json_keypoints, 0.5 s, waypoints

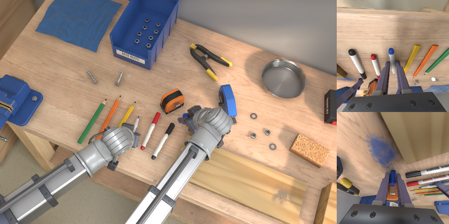R 752 -231 22, 30 43 -85, -82 57 0, 19. L 638 -94 15, 47 4 -88, -9 100 0, 16. Camera 216 -317 1162, 42 11 -90, 36 -93 5
{"right": {"points": [716.5, -282.1, 124.3, 768.2, -241.9, 21.9, 736.3, -219.7, 21.9]}, "left": {"points": [581.7, -99.3, 120.9, 635.9, -75.8, 14.8, 639.3, -112.0, 14.8]}}

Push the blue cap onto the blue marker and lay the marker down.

{"right": {"points": [714.3, -285.2, 125.8, 760.0, -236.9, 25.5, 743.6, -225.5, 25.5]}, "left": {"points": [577.1, -98.4, 123.1, 636.7, -83.3, 19.5, 638.4, -103.7, 19.6]}}
